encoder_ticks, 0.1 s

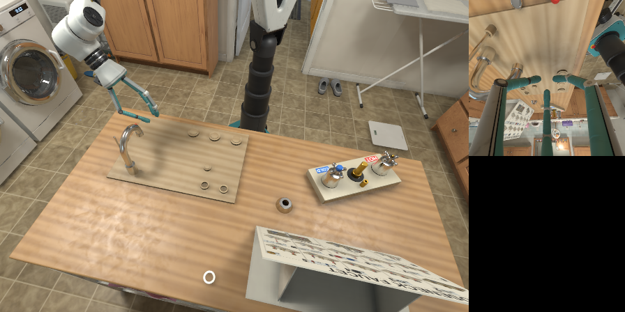R joints 82 140 -101 114 127 -62 -139, 134 -592 126, 45 38 -81, -21 93 32, 30, tips 0 -21 200, 18 11 199, -18 11 200. Torso joints 429. Base. Camera 756 -696 698, -47 35 -81, 55 84 5
2975,3639,899,3344,3493,1347,462,30,0,-21,200,18,11,199,-18,11,200,429,0,0,2048

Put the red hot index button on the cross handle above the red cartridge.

3043,3653,844,3188,3536,1243,314,31,0,-21,199,19,11,200,-18,10,199,429,0,0,2048
